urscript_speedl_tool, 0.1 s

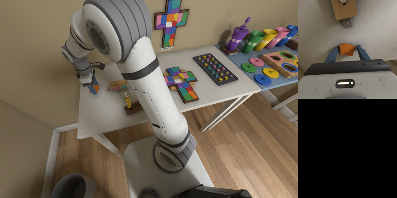R -307 507 433, 0 100 0, 18 0 -98, 63. Camera 527, 0 82 57, 100 0 0

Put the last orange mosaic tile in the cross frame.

speedl(in_tool([-0.001, -0.001, 0.005, 0.00, 0.00, 0.00]), a=5)
rq_move(158)
